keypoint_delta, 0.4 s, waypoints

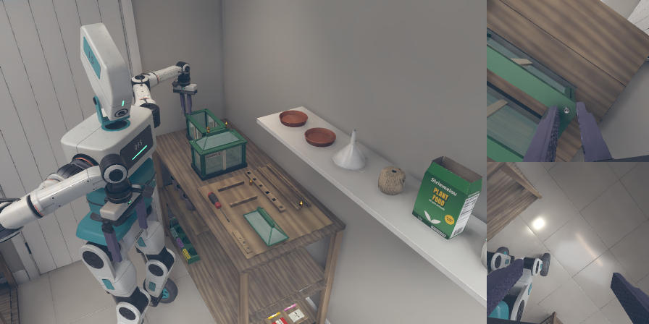R -332 817 797, 0 100 0, -32 0 -95, 128. L -325 986 1976, 1 100 -3, -95 2 32, 25. Base. Camera 1159, 0 56 83, 100 0 0

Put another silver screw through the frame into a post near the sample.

R500500500 L506477487504499497495499502 B500500500
